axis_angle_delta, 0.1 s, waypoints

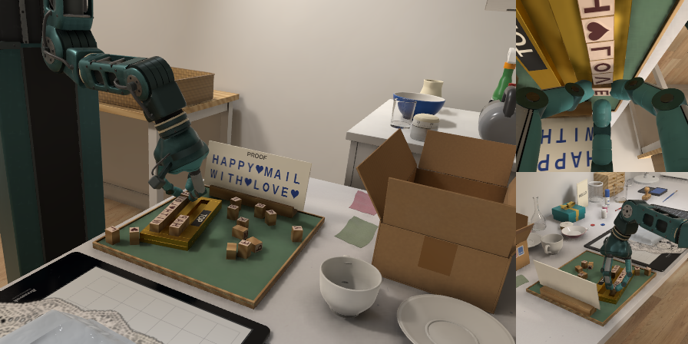R 304 89 51, -26 38 -89, -95 6 31, 13, tips 0 -18 152, 15 9 152, -8 5 149. Base. Camera 923 -443 399, -60 72 -35, 75 65 8

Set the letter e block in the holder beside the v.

position: -0.2 -0.3 -0.4; rotation: 0.38 -0.92 -0.01 5.6; gripper: 0.0; thumb: 0.0 0.3 -0.1; index: -0.2 -0.3 -0.1; middle: -0.4 0.2 0.2
base: 0.0 0.0 0.0
